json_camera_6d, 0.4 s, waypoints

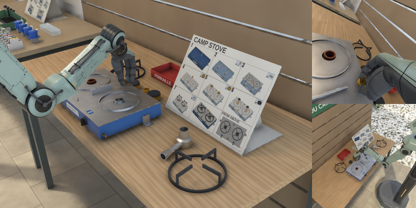R -136 -98 1575, 7 87 48, 17 -49 86, 17, tips 17 38 148, 30 75 150, 5 72 149, -17 69 145. Base. Camera 1558, -6 -88 -47
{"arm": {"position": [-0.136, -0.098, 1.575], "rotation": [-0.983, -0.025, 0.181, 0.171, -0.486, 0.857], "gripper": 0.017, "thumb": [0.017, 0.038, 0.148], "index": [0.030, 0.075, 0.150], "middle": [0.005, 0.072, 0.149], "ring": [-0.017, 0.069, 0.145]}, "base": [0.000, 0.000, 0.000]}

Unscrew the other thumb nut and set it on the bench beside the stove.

{"arm": {"position": [-0.136, -0.103, 1.582], "rotation": [-0.983, -0.026, 0.182, 0.169, -0.525, 0.834], "gripper": 0.020, "thumb": [0.018, 0.037, 0.148], "index": [0.030, 0.079, 0.150], "middle": [0.005, 0.074, 0.149], "ring": [-0.017, 0.072, 0.145]}, "base": [0.000, 0.000, 0.000]}
